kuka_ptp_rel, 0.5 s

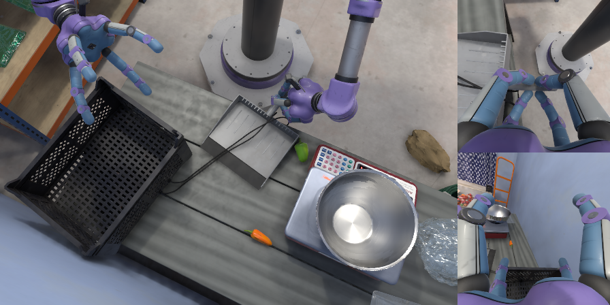R joints 1 24 87 127 -63 42, 640 -218 488, 61 79 -7, 71 -58 -40, 195, tips 0 -110 179, 109 0 179, 0 109 179, -109 0 179. L joints 19 2 31 64 -89 32, 394 141 55, -29 -56 -78, -82 -27 50, 21, tips 0 18 173, 17 7 172, -6 -22 175, -24 -7 175. Camera 958 97 1239, -28 -7 -96, -23 97 -1

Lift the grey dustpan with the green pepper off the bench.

L: PTP_REL {A1 -0.15, A2 0.00, A3 0.27, A4 0.04, A5 -0.12, A6 0.13}
L: GRIP(5.5)
